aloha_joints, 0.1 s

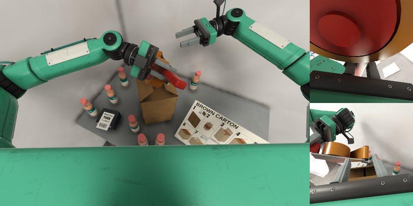R joints 70 46 -69 88 150 -66 -79, 612 -116 536, -20 96 -21, 98 20 0, 50. L joints 71 37 -76 115 144 -46 63, 410 -57 549, -45 -87 -18, 52 -42 74, 22. Torso joints 847. Base. Head -1 59. Camera 125 -2 862, 51 -1 -86, -2 -100 0
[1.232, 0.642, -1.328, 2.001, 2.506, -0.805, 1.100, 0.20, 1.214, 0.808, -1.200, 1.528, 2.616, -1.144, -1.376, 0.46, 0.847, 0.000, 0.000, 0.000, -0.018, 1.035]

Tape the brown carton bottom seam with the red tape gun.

[1.105, 0.603, -1.286, 2.156, 2.439, -0.530, 1.207, 0.00, 1.212, 0.808, -1.200, 1.527, 2.615, -1.144, -1.379, 0.46, 0.849, 0.000, 0.000, 0.000, -0.018, 1.035]
